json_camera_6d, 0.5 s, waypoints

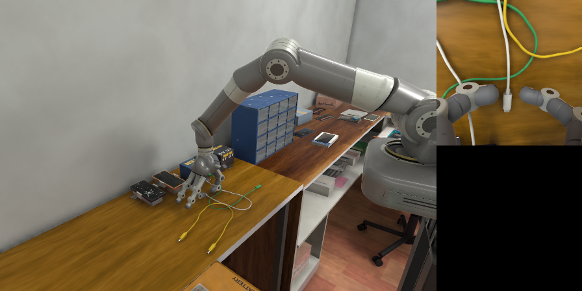R -41 198 1130, 4 95 30, -72 24 -65, 26, tips 0 -26 158, 30 125 157, 0 23 160, -30 125 157. Base. Camera 661, -1 -91 -41
{"arm": {"position": [-0.041, 0.198, 1.130], "rotation": [0.694, 0.189, -0.695, -0.719, 0.235, -0.654], "gripper": 0.026, "thumb": [0.000, -0.026, 0.158], "index": [0.030, 0.125, 0.157], "middle": [0.000, 0.023, 0.160], "ring": [-0.030, 0.125, 0.157]}, "base": [0.000, 0.000, 0.000]}

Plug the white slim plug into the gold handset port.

{"arm": {"position": [-0.041, 0.206, 1.134], "rotation": [0.694, 0.190, -0.695, -0.719, 0.234, -0.654], "gripper": 0.026, "thumb": [0.000, -0.026, 0.158], "index": [0.030, 0.125, 0.157], "middle": [0.000, 0.024, 0.160], "ring": [-0.030, 0.125, 0.157]}, "base": [0.000, 0.000, 0.000]}
